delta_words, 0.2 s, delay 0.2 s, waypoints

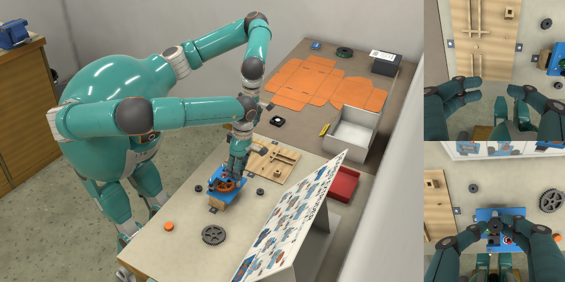R 89 812 837, -1 100 0, -50 0 -86, 21, tips 0 -20 145, 12 18 146, -12 18 147. L 129 797 1033, 0 100 0, -51 0 -86, 36, tips 0 27 129, 12 -25 131, -12 -26 130. Base. Camera 1783, 0 64 77, 100 -1 0

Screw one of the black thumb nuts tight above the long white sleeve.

R right 0 open 8t500497500i500504500m500504500 L right 0 open 1t500500500i500501500m500500501 B500500500
